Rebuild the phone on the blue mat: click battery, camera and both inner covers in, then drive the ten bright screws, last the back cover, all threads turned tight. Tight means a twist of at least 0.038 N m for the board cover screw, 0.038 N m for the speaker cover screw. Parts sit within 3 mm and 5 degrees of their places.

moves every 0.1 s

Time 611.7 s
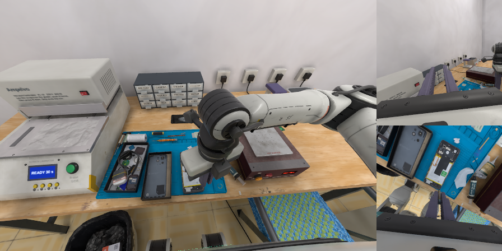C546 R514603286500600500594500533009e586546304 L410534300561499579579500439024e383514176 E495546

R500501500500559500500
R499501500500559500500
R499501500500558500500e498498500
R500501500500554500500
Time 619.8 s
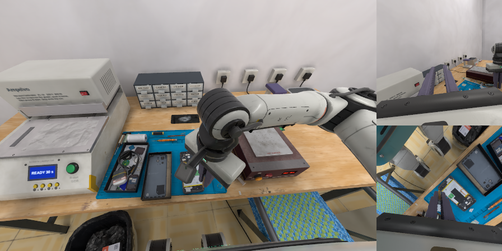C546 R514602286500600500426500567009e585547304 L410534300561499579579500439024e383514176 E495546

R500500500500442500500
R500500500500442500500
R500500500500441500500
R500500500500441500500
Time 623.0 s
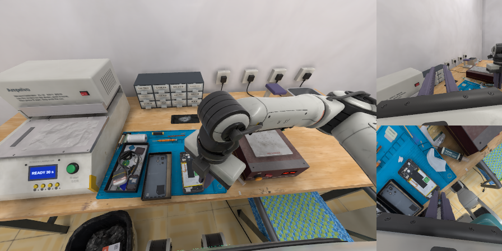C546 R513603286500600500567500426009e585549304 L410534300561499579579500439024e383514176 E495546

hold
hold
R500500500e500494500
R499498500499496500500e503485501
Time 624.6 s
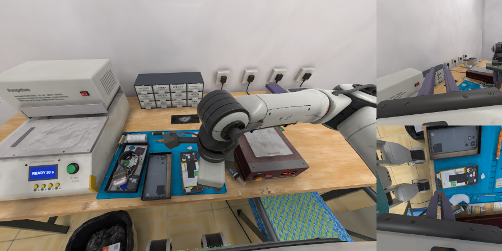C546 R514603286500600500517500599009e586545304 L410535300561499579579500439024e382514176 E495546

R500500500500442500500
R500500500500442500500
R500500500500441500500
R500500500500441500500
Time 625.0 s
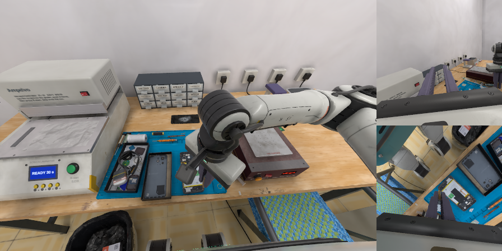C546 R514603286500600500426500567009e586546304 L410535300561499579579500439024e382514176 E495546

R500500500500442499500
R499500500500442499500
R499500500500442500500e500497500
R500500500500442500500
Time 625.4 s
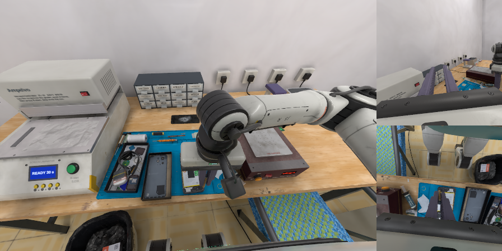C546 R513603286500600500400500496009e586546304 L410535300561499579579500439024e382514176 E495546

R500500500500441500500
R500501500500445500500
R500501500500466500500
R500503499500493500500
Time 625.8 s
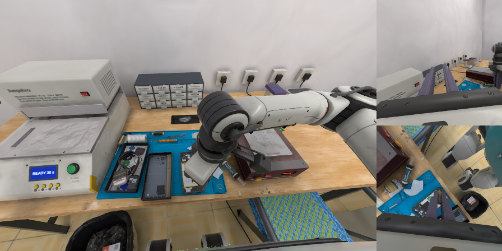C546 R513603286500600500435500424009e586547304 L410535300561499579579500439024e382514176 E495546

R500502500500523500500
R501502500500547500500
R501502500500557500500
R501502500500559500500
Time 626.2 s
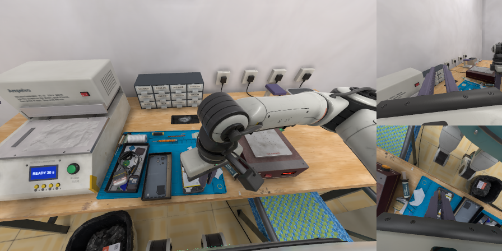C546 R514604286500600501405500469009e586547304 L410535300561499579579500439024e382514176 E495546

R501502500500560500500
R501502500499560500500
R501502500499559500500e500499499
R501502500500559500500
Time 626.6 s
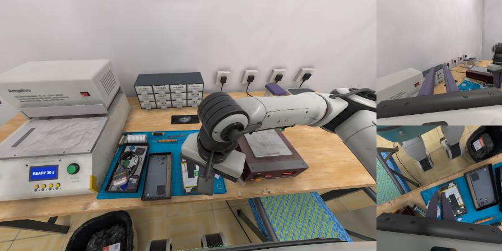C546 R514604286500600500416500554009e586547304 L410535300561499579579500439024e382514176 E495546

R500502500500560500500
R500502500500560500500
R500502500500559500500
R501502500500559500500
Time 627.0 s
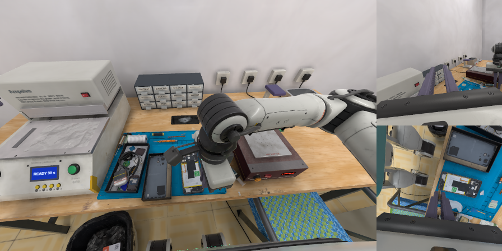C546 R514605286500600500489500599009e586548303 L410536300561499579579500439024e382514176 E495546

R500502500500559500500e500499500
R500502499500560500500
R500502499500560500500
R500502499500559500500
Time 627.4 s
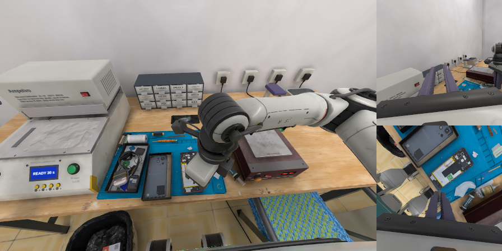C546 R514604286500600500563500578009e586548303 L410535300561499579579500439024e382514176 E495546

R500502500500559500500
R500502500500559500500
R500502500500559500500e499499500
R500502500500559500500
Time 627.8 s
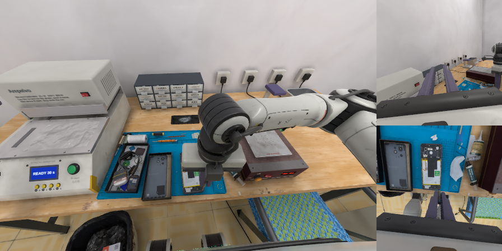C546 R514604286500600500599501490009e586548303 L410535300561499579579500439024e382514176 E495546

R500502500499560500500
R500502500499556500500
R500502500500535500500
hold
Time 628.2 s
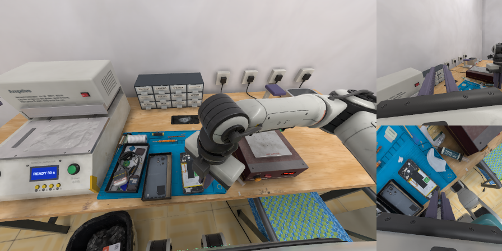C546 R513604286499600500569501427009e586548303 L410536300561499579579500439024e382514176 E495546

hold
hold
R500500500
R499498500499497500500
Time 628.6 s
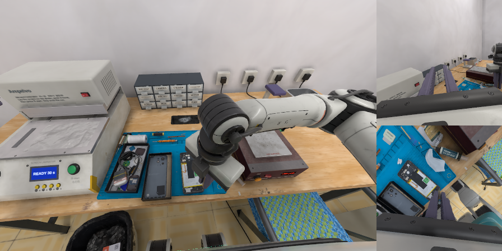C546 R513604286500600500566500425009e586548303 L410536300561499579579500439024e382514176 E495546

R499498500500476500500
R500499500500453500500
R501500500500443500500
R501500500500442500500
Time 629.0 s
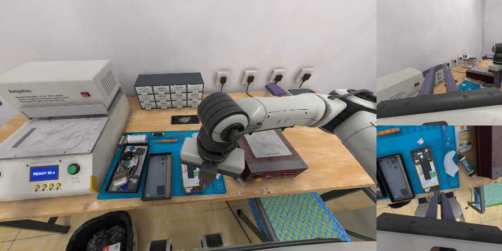C546 R513604286500600500599500484009e586548303 L410536300561499579579500439024e382514176 E495546

R500500500500442500500
R500500500500442500500
R501500500500442500500
R501500500500442500500
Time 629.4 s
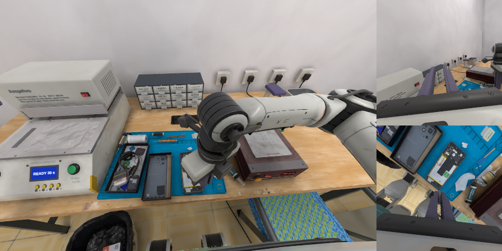C546 R514604286500600500575500567009e586548304 L410536300561499579579500439024e382514176 E495546

R500500501500441500500
R500500501500441500500
R500500500500442500500
R500500500500442500500
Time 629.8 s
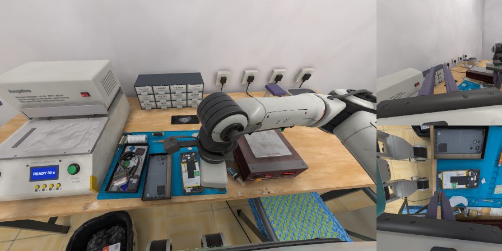C546 R514604286501600500506500600009e586548304 L410536300561499579579500439024e382514176 E495546

R500500500500441500500
R499500501500441500500
R499500501500442500500
R500500500500442500500
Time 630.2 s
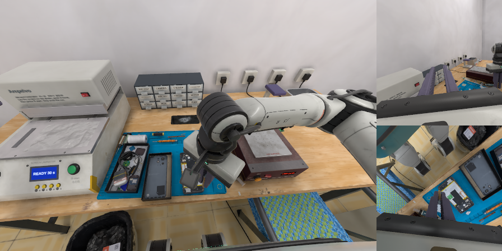C546 R514604286500600500419500559009e585548304 L410536300561499579579500439024e382514176 E495546

R500500500500442500500
R500500500500442500500
R499500500500441500500
R499500500500441499500
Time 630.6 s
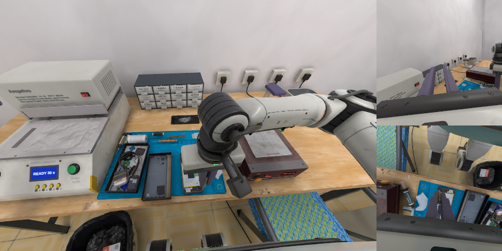C546 R513604286500600500403500474009e586548303 L410536300561499579579500439024e382514176 E495546

R500500500500442499500
R500500500500446500500
R500502499500466500500
R501503499500492500500
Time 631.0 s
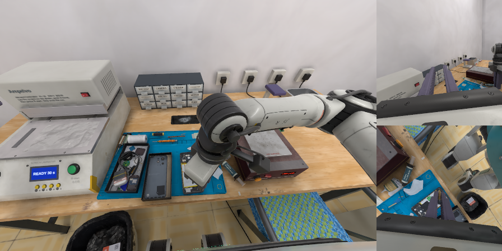C546 R513604286500600500437500422009e585548304 L410536300561499579579500439024e382514176 E495546

R501502500500523500500
R501502500500547500500
R501502500500557500500e499499500
R501502500500559500500
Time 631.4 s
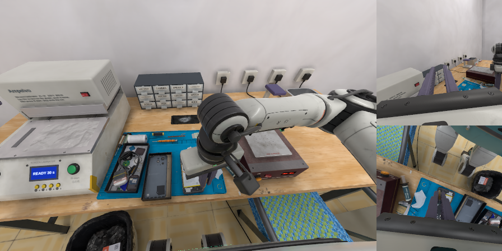C546 R514604286500600501402500479009e586548304 L410535300561499579579500439024e382514176 E495546

R501502500500560500500
R501502500499560500500
R501502500499560500500
R501502500500560500500
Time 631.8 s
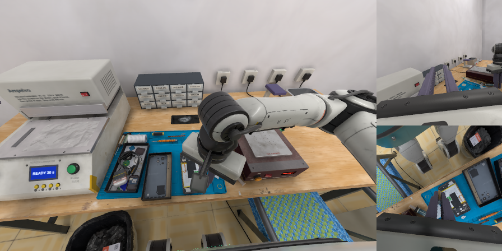C546 R514604286500600500422500563009e586548303 L410535300561499579579500439024e382514176 E495546

R501502500500560500500
R501502500500560500500e501497500
R501502499500559500500
R501502499500559500500
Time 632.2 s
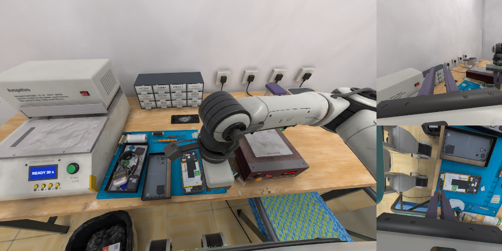C546 R514603286500600500500500600009e586547303 L410535300561499579579500439024e382514176 E495546

R500502499499560500500
R500502500499560500500
R500502499499560499500
R500502499500560500500
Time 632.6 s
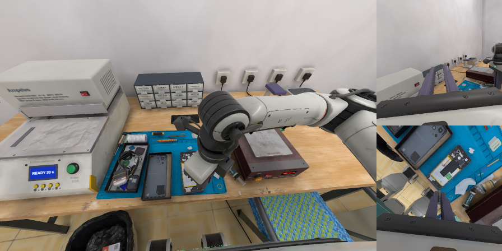C546 R514603286500600500578500563009e586548304 L410535300561499579579500439024e382514176 E495546

R500502499500560500500
R500502499499560500500
R500502500499559500500
R500502499500559500500
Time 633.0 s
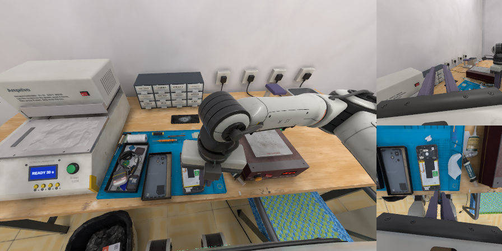C546 R514603286500600500598500479009e586548303 L410535300561499579579500439024e382514176 E495546

R500502499500560500500
R499502500499556500500
R499502500499535500500
R500502500500513500500
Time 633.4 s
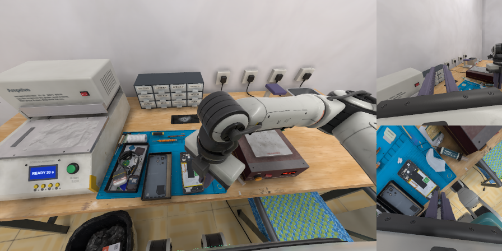C546 R513603286500600500566500425009e585549304 L410535300561499579579500439024e382514176 E495546

hold
hold
R499500500
R499498500499497500500
R500498500500476500500
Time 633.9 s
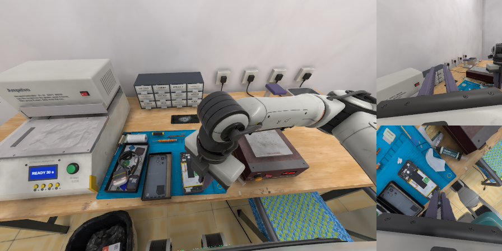C546 R513603286500600500567500426009e585549304 L410535300561499579579500439024e382514176 E495546

R501499500500454500500
R500500500500444500500
R500500500500442500500
R501500500500441500500
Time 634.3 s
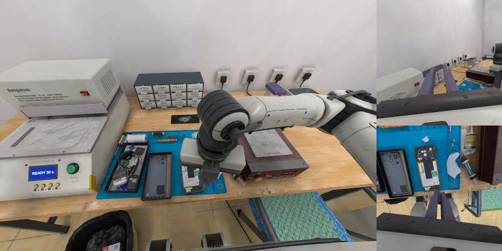C546 R513603286500600500599500484009e585549304 L410535300561499579579500439024e382514176 E495546

R501500500500441500500
R500500500500442500500e500497500
R500500500500442500500
R500500501500442500500
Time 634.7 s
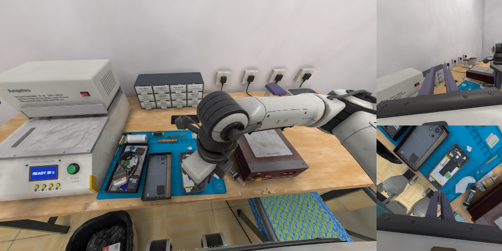C546 R514603286500600500567500575009e585549304 L410535300561499579579500439024e382514176 E495546

R500501501500441500500
R500500501500441500500
R500500500500442500500
R500500500500442500500
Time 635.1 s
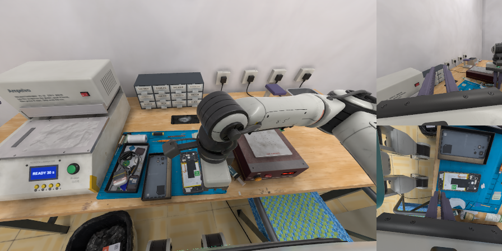C546 R514603286500600500484500599009e585549304 L410535300561499579579500439024e382514176 E495546

R500500500500441500500
R500500500500441500500
R500500501500442500500
R500500501500442500500
